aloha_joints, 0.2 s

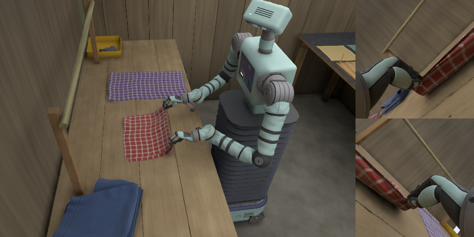R joints 4 24 -36 108 -43 -49 90, 472 -158 864, 70 0 -71, 71 -1 70, 0, tips 12 31 105, 18 39 104, 3 39 105. L joints 9 26 -44 106 -41 -58 97, 470 131 860, 70 0 -71, -71 -1 -70, 0, tips 13 -31 105, 18 -43 106, 4 -42 105. Torso joints 300. Base. Camera 618 1116 1893, -13 -74 -66, -99 15 4
[0.151, 0.447, -0.766, 1.852, -0.718, -1.017, 1.696, 0.00, 0.013, -0.031, 0.105, 0.018, -0.043, 0.106, 0.004, -0.042, 0.105, 0.061, 0.426, -0.625, 1.881, -0.751, -0.847, 1.574, 0.00, 0.012, 0.031, 0.105, 0.018, 0.039, 0.104, 0.003, 0.039, 0.105, 0.300, 0.000, 0.000, 0.000]

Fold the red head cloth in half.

[0.107, 0.445, -0.783, 1.843, -0.802, -1.007, 1.750, 0.00, 0.019, -0.069, 0.081, 0.014, -0.015, 0.090, 0.004, -0.029, 0.097, 0.010, 0.420, -0.635, 1.871, -0.860, -0.821, 1.638, 0.00, 0.019, 0.071, 0.081, 0.013, 0.015, 0.089, 0.005, 0.026, 0.097, 0.300, 0.000, 0.000, 0.000]
